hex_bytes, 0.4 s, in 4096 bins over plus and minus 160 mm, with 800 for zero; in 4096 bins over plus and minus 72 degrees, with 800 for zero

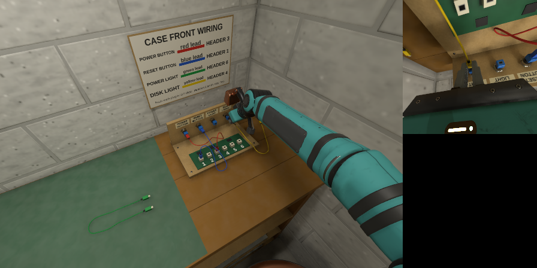R 119 561 644, -26 82 51, -89 0 -46, 11. Camera 658, -4 71 71, 100 5 0

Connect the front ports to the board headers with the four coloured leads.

7AB7FC841800800800FFF
